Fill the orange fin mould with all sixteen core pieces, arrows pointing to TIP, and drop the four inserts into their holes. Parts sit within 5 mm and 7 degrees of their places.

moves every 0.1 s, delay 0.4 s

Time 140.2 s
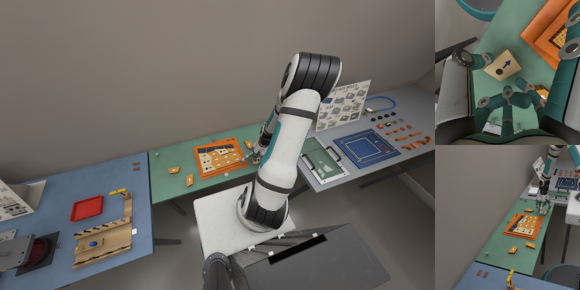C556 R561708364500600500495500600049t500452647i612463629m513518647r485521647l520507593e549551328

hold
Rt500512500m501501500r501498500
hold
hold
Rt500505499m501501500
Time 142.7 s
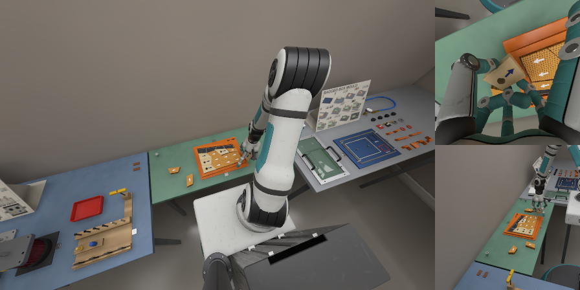C556 R543701366500600500438500579042t500463646i612463629m515520647r486521647l520507593e538546324

R459499506500459501500
R459499506500459501500
R459499505500459501500
R460499505500459501500
R460499505499459501500
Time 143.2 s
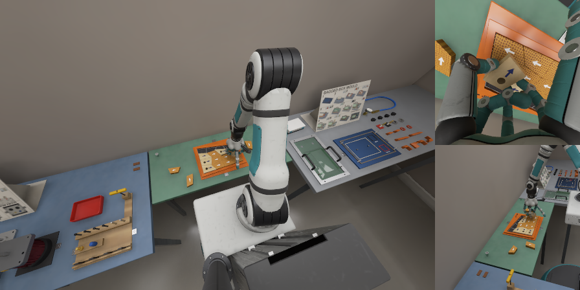C556 R520701370501600500401501511042t500463646i612463629m515520647r486521647l520507593e525547325

R460499506499459501500
R459500507500459501500
R460500506500459501500
R462501505500461501500
R467503505500466501500
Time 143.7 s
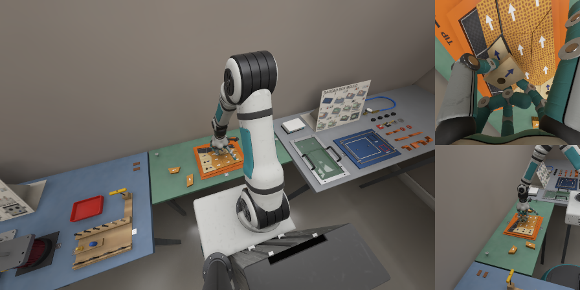C556 R497701373501600499422500438042t500463646i612463629m515520647r486521647l520507593e513549326

R473504504500472501500
R482505502500481501500
R490506501500489501500
R496504500500495501500
hold
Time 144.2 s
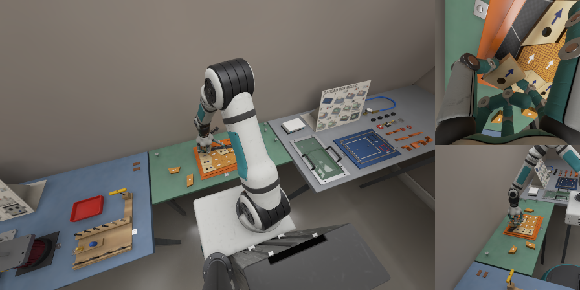C556 R476702376501600499484499401042t500463646i612463629m515520647r486521647l520507593e503554327

hold
hold
hold
hold
R503498500
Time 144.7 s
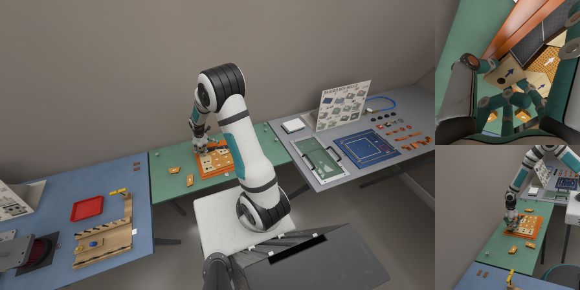C556 R470704377500600498505498400042t500463646i612463629m515520647r486521647l520507593e499557328

hold
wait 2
R500503499
R500506499499500500500
R501507499
R502506499
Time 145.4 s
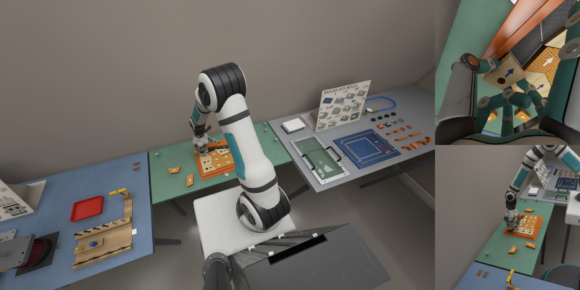C556 R470704377500600498504498400042t500463646i612463629m515520647r486521647l520507593e499557328

R501504498
R501501498499500500500
R501500499496500499500
R501500501493500499500t500500501m499499499r500498499
R500500502491500499500
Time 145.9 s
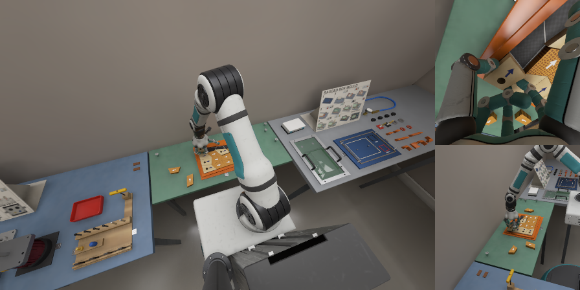C556 R470707377500600498504498400042t500463646i612463629m515520647r486521647l520507593e498559330

R501501502491500499500t500501500m498498499r499497499
R501500501495500499500t500504499m498498499
Rt500506497m499497499r500496499
Rt500507497
hold
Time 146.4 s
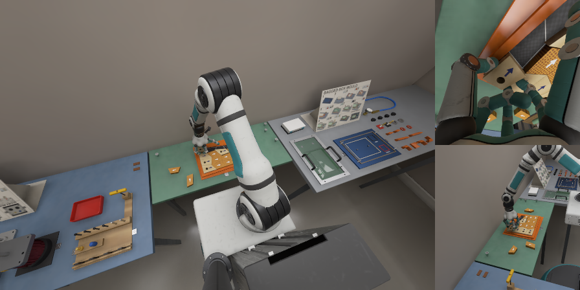C556 R470708377502599485504485401043t500461648i612463629m514520647r485520647l520507593e498564334

Rt500501500m504505500r496505499
Rt500502500m504505499
Rr496505499
Rt500503500m504505499r496505499
Rm505507501r495506501
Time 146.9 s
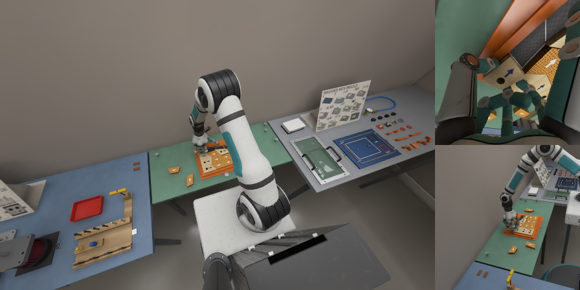C556 R470708377503599484504484401043t500463646i612463629m514521647r485520647l520507593e498564334

Rt500500501m504505501r497505501
Rt500498500
hold
Rm501501500
hold
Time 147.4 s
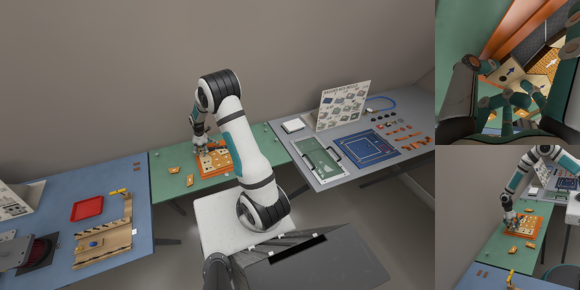C556 R470708377503599484504484401056t500465647i612463629m521530646r478529646l520507593e498564334

Rm501501500
Rm501500500
hold
R501498500
R501490500
R502483499500501500500
R505484499500506499500
R509490501501512498500
R516494503501523497500
R522496503502533495500
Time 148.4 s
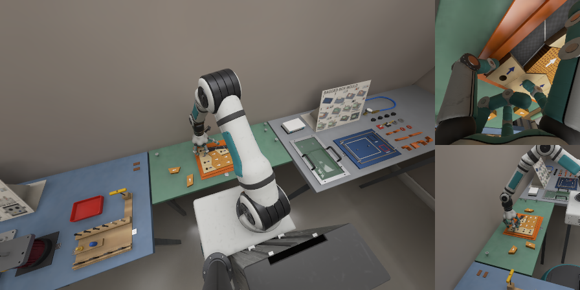C556 R470707377503599484504484401059t500463647i612463629m522531646r478531647l520507593e498563334

R526498503502539494500
R527499504503542494500
R528499504503544494500
R528499504503544494500
R528499504502543495500
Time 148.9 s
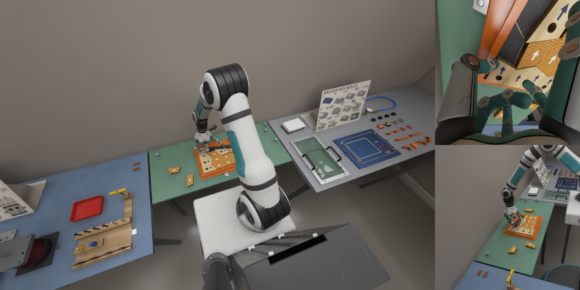C556 R476702378503599485470486406059t500463647i612463629m522531646r478531647l520507593e503559332

R528499504502543495500
R529499504502544495500
R528499505503544495500
R528499504503543495500
R528500503502543495500
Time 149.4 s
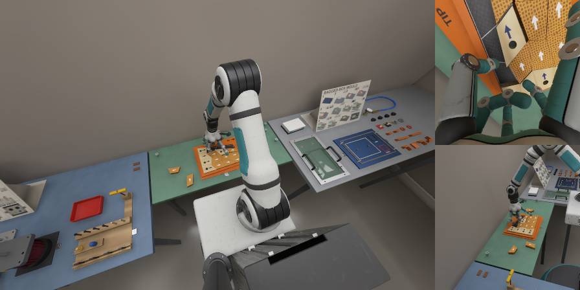C556 R491702381502599488410496457059t500463647i612464629m522531646r478531647l520507593e510556333

R528499504502544496500
R528499505502544497500
R528499504502544497500
R528499504502544496500
R528499504502544497500
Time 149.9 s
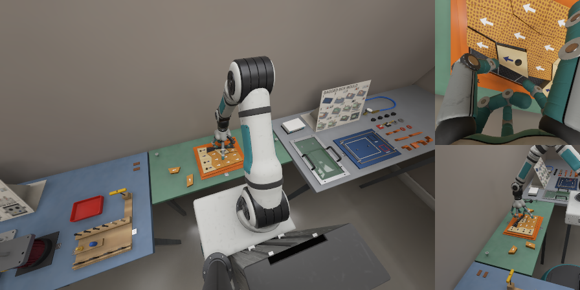C556 R506702383502600491408505538059t500463647i612464629m522531646r478531647l520507593e518555334

R528499504502544497500
R528499504502543497500
R527499504502543498500
R527499504502544498500
R528499504502544498500
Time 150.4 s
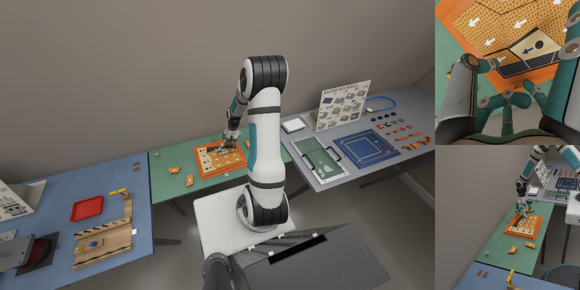C556 R521702386501600493467506594059t500463647i612464629m522531646r478531647l520507593e526554334

R528500504502544498500
R528500503502544499500
R527500503502543499500
R526501504502542499500
R523504504502537499500
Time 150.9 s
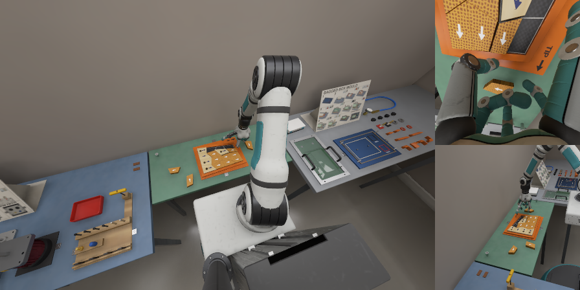C556 R537701389500600497555503584059t500463647i612464629m522531646r478531647l520507593e535554334

R519506502501530500500
R512507501501520500500
R507506500501512500500
R503504499
hold
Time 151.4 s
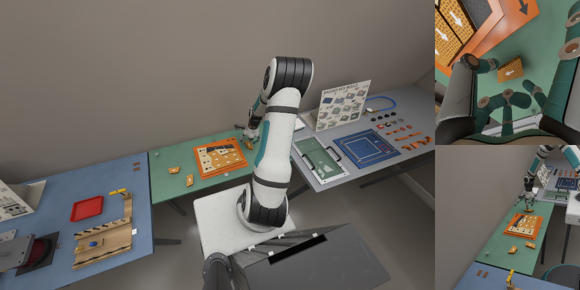C556 R550703392500600499596500528059t500463647i612464629m522531646r478531647l520507593e541556335

hold
R500499500500500500500
hold
R500500499
R500506499
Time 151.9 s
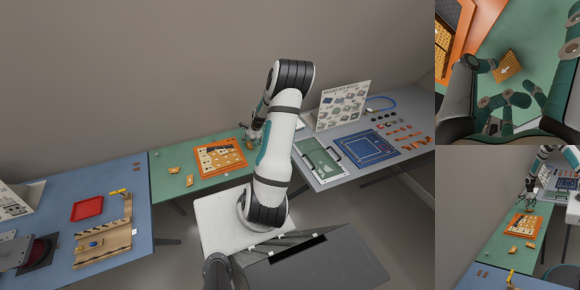C556 R554706392500600500600500507059t500463647i612463629m522531646r478531647l520507593e543558337

R500513499
R501516499
R501514498
R501507499
R500501499
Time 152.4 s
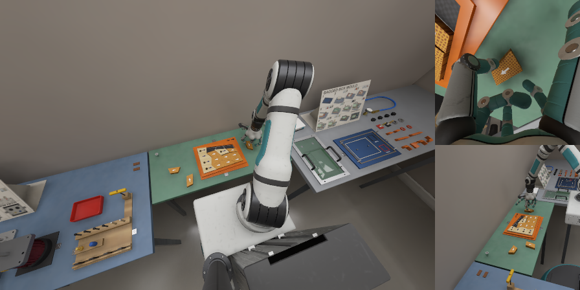C556 R554708392500600500600500507059t500463647i612463629m522531646r478531647l520507593e544559338

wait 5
R499499499
hold
hold
hold
Rt500504500m497495501r504495501
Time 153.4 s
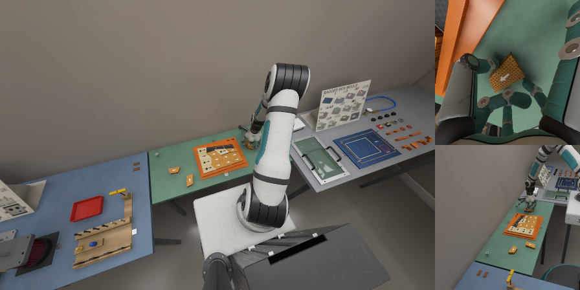C556 R554713392500600500600500507059t500463647i612463629m522531646r478531647l520507593e544562340

hold
Rm496495501r504495501
Rm495494500r505493500
Rm495493499r505493499
Rm496494499
hold
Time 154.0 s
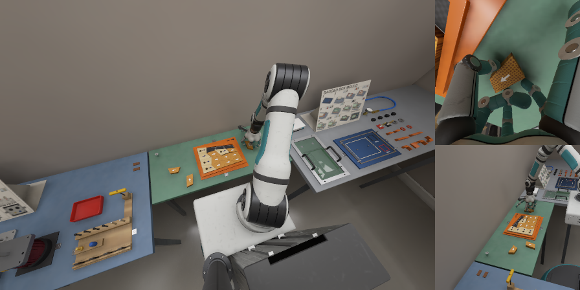C556 R553712392500600500600500507050t500467647i612463629m520527648r481526648l520507593e544562340

Rt500501500m498497499r502497499
Rt500502500m497496499r503496499
Rt500503499m496495498r503496498
Rt500505499m496494498
Rt500506498r502497498
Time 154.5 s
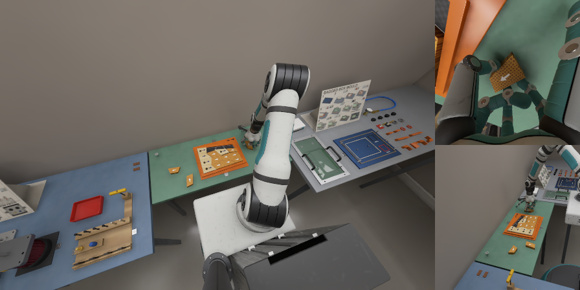C556 R553712392500600500600500507040t500466647i612463629m515521647r485520647l520507593e544562340

R500499499t500507497r501498498
R500493499
R499486499500499500500
R492477498500494500500
R482472497500488500500
R466477496500477500500
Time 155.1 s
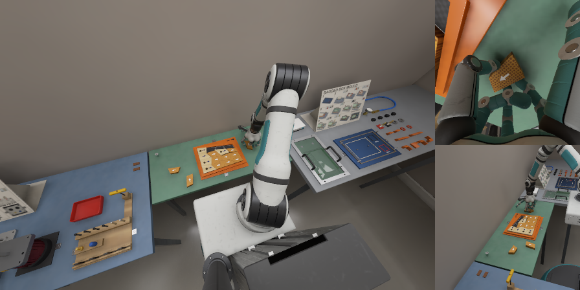C556 R553712392500600500600500507038t500467647i612463629m513520647r486519646l520507593e544562340

R452487494500466500500
R443494494499460500500
R439498494499457500500
R438500493500456500500
R438500492500456501500
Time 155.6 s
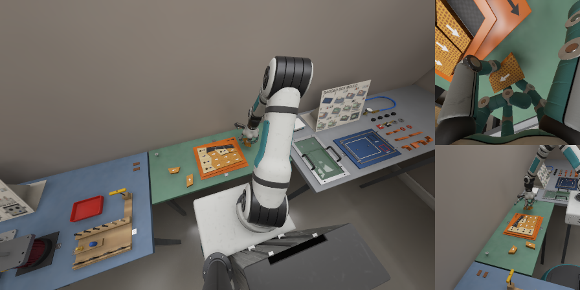C556 R545702391500600500596500527038t500467646i612463629m513520647r486520646l520507593e538554334

R439500492499457501500
R441501493499458501500
R449503495500464501500
R459504496500471501500
R473506497500480501500
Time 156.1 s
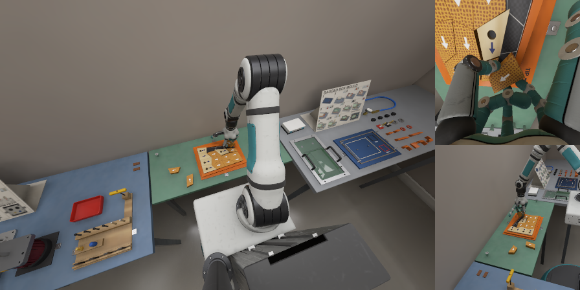C556 R509700387501600500540500592038t500467646i612463629m513520647r486520646l520507593e518553332

R485506498500488501500
R494503499500494501500
hold
hold
hold
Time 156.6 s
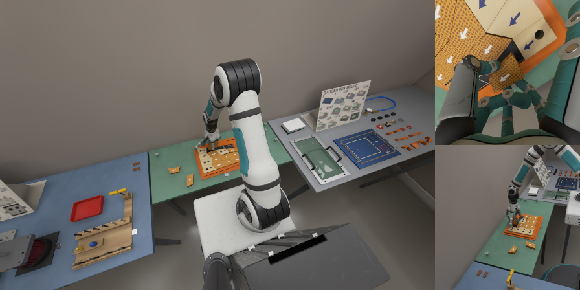C556 R487703385501600499487501599038t500467646i612463629m513520647r486520646l520507593e508556332

hold
hold
R502500500
hold
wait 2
R501502499500500503500
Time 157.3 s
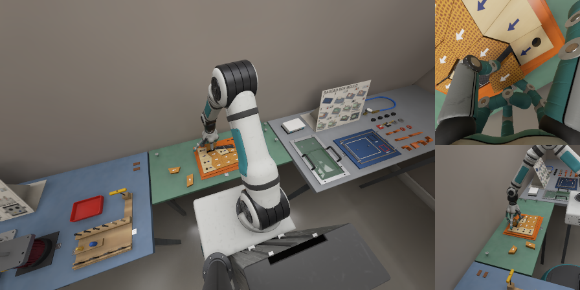C556 R485704385501600499482501598038t500467646i612463629m513520647r486520646l520507593e507557332

R501506499500499505500
R502507499
R502506499500500501500
R500503497
R500501494
R500499493
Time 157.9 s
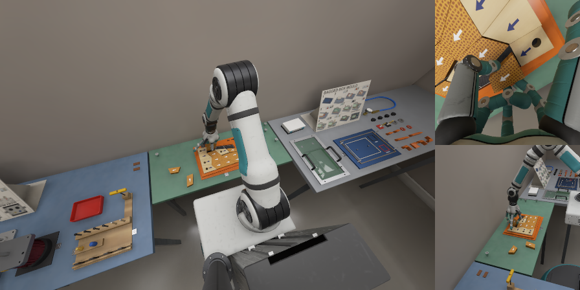C556 R485706385496600499481500598038t500467646i612463629m513520647r486520646l520507593e508558334

R500499495499500500500
R500500499495500499500
R500502502491500499500
R501503503489500499500
R501502503489500499500
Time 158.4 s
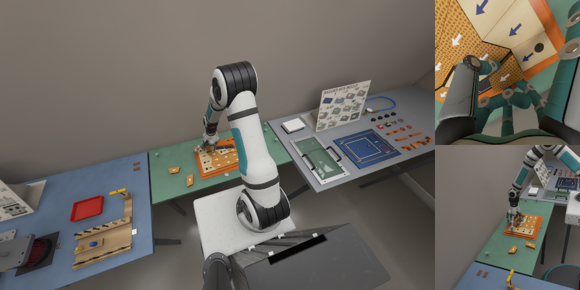C556 R485707383496600499481500598038t500467646i612463629m513520647r486520646l520507593e508558334

R501501501493500499500
hold
hold
Rt500489500m502499499r499500502
Rt500487500m503499499
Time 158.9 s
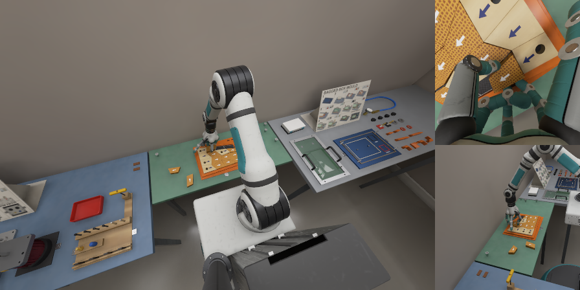C556 R485709384498599484482516597038t500467646i612463629m513520647r486520646l520507593e507564338

Rt500487499m505500499r499501502
Rt500492500m502501500
Rt500500501m499501500r499502500
Rt500503501r499503500
Rt500504500r499503499
